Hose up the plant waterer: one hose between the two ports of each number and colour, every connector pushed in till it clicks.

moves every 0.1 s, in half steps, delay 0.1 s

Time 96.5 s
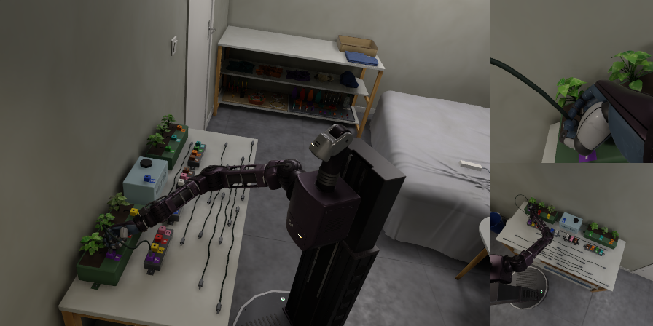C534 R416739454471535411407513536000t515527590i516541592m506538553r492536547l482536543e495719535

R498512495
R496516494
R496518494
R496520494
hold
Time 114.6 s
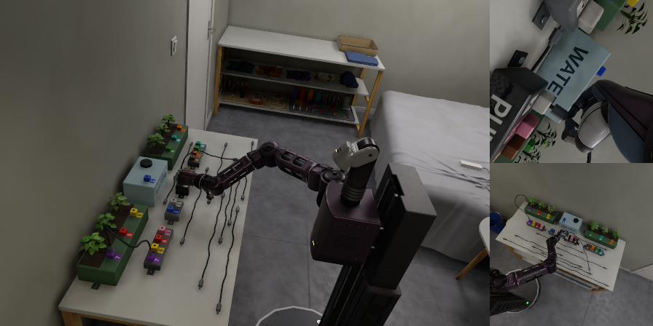C534 R457744571460520589409499459000t513531591i515546593m506538553r491536547l482535543e550703564

Rr500499503l501499502
R501500498m500500502
hold
hold
Ri501495497
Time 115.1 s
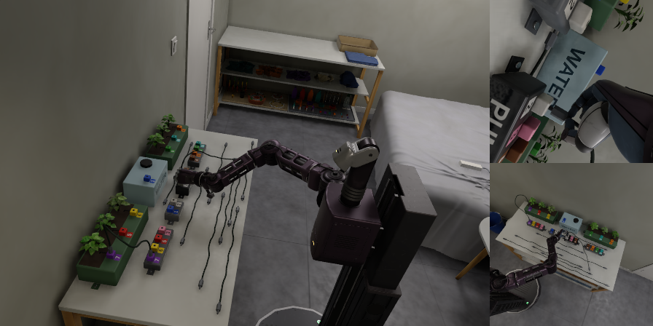C534 R458744571461527588409499459000t513531591i515546593m506537556r491535550l482534545e551701565

Rt502509495i502491495
Rt503514492i503486491
Rt504518488i504482487m500500499r500501499l500501499
Rm500500498r500501498
R501502498l500501498
R501506498m500500498r500501498e495498496
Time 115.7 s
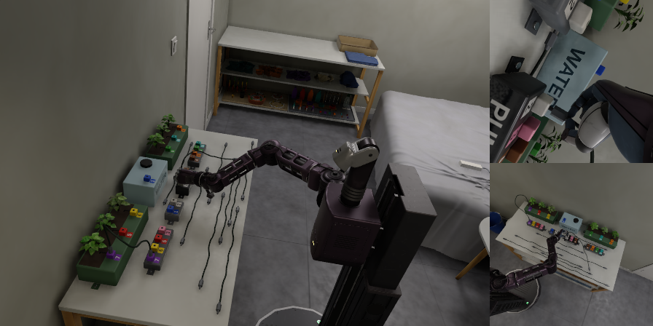C534 R458745571461527588409499459000t513531591i515546593m506537556r491535549l482534545e551701565

R501512498
R502516501
R502520501
R502522501
R502524501
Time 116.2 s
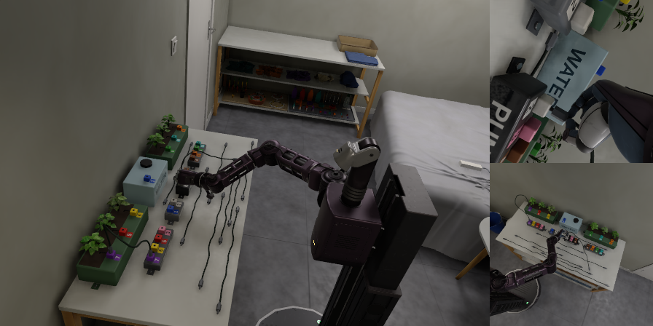C534 R458745571460526588409498459000t512531591i515546593m506537554r492536548l482535543e551701564

R502526501
R500528500
R500530500
hold
hold
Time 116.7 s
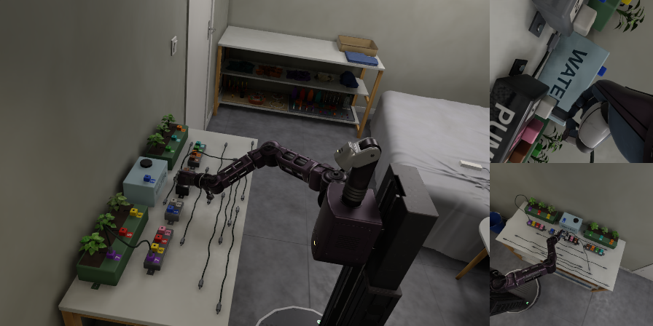C534 R458746570460526588409498459000t512531591i515546593m506537554r492536548l482535543e550702564

hold
R500512500
R500502500
R500496500
R500492500
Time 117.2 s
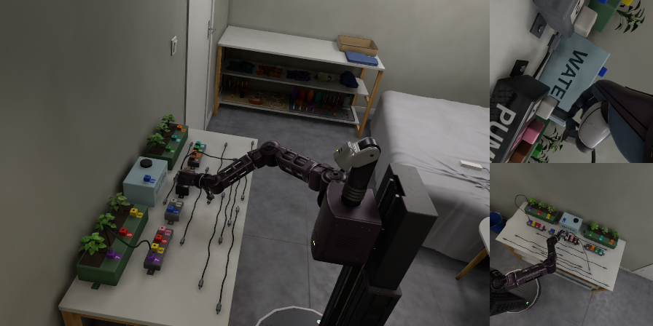C534 R458746570460526588409498459000t512531591i515546593m506537554r492536548l482535543e551702564

hold
Rt504517490i504483488m500501499r500500499l500500499
Rt503518488i504482486
hold
Rt503516490i504484488
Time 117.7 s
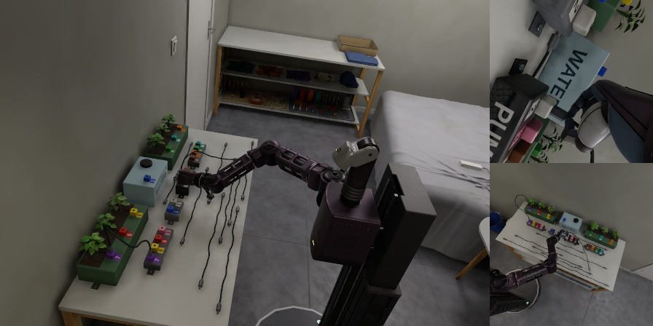C534 R458746570461526588409499459000t514531591i515546593m506538553r492536547l482535543e551701565

Rt503517489i504483487
Rt503515491i504485489m500499501r500500501l500500501
Rt501505496i501495494m500499504r500500503l501499503
Rt500495500i499507498m499498507r500498506l501498506
Rt500490500i499512499m499500506r500498507l500499504
Rt500488501i499513500m500500504l500499502
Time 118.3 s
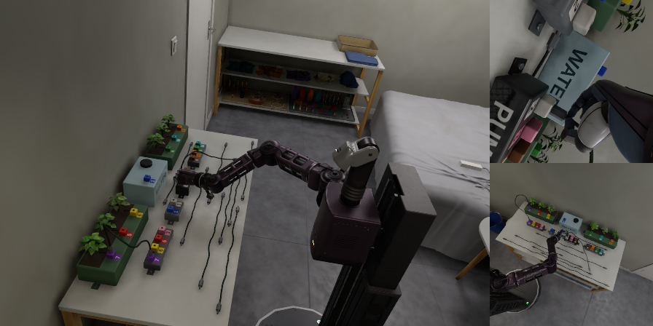C534 R458746571461526588409499459000t514531590i515546593m506537555r492536549l482534544e551701565

Rt500492500i499508500m500500502r500499503l500500501
Rt500497500i499502500m500500503l500500501
Rr500500501
R505496491i500499500l500500501
R510492480l501500502
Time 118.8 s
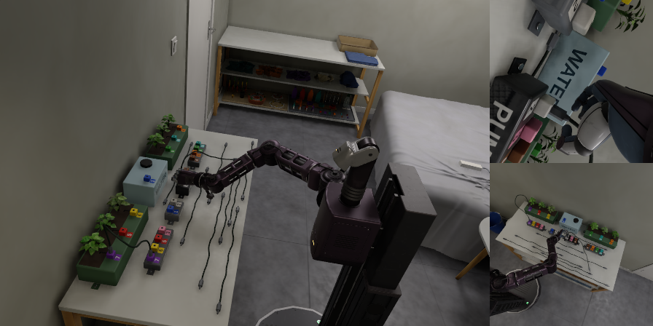C534 R457745571461526588409499459014t514521591i514558592m505537562r492534555l482533548e551701565

R515486472498502499500
R519480467494506498500
R522476466489512496500
R526472467483518494500
R529468470478522491500e494470498
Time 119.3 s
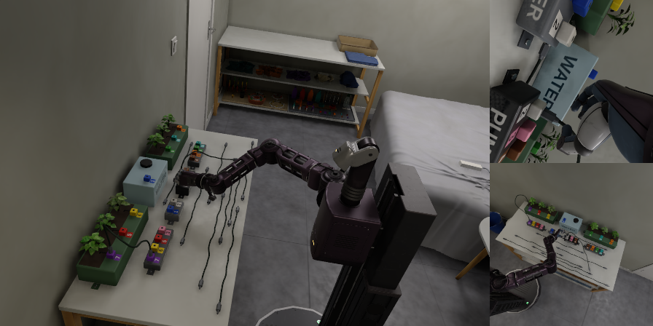C534 R461742564464530588407499463014t514521591i514558591m505537562r492534555l482533550e551699565

R534464474473526492500
R538466485471528493500
R542470503471530493500
R542478525470530495500
R539484539469528497500
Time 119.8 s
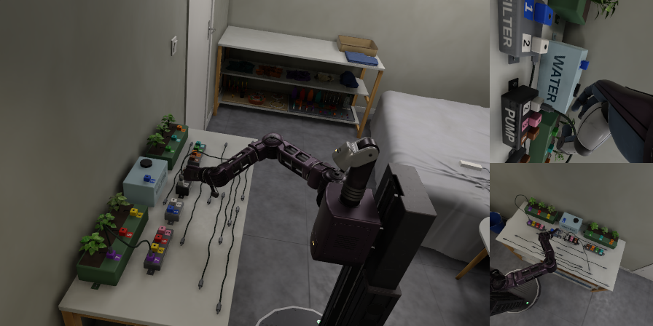C534 R469736559484550585402499482014t514521591i514558591m505537562r492534555l482533550e551693566

R533492547470528499500
R530496550470528499500
R527498551471528502500
R527498551471528504500
R527500551471530504500
